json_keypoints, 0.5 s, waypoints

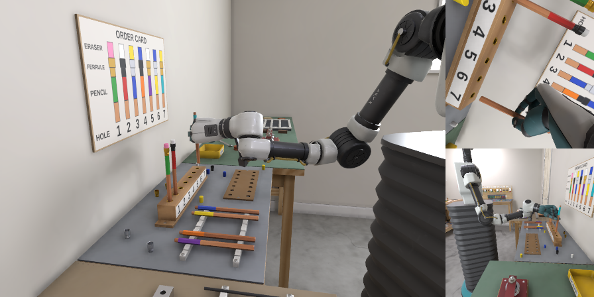R 506 -517 1043, 15 -96 -25, 99 15 0, 0, tips 15 35 124, 16 56 126, 7 44 67, -10 41 61, -22 40 55. Base. Camera 612 414 1254, -20 -95 -26, -98 21 -1
{"arm": {"points": [488.1, -402.0, 1073.8, 496.0, -518.3, 1043.5, 515.8, -515.2, 1043.5], "thumb": [14.8, 35.3, 124.5], "index": [15.9, 56.4, 125.9], "middle": [6.5, 43.8, 67.3], "ring": [-9.7, 41.0, 60.6], "little": [-21.6, 40.0, 54.8]}, "base": [0.0, 0.0, 0.000]}

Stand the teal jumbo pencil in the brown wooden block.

{"arm": {"points": [490.4, -408.0, 1057.9, 495.9, -525.6, 1032.6, 515.7, -523.0, 1032.9], "thumb": [15.8, 42.1, 122.6], "index": [16.8, 49.5, 123.2], "middle": [6.5, 43.7, 67.1], "ring": [-9.7, 41.1, 60.4], "little": [-21.3, 40.0, 54.8]}}
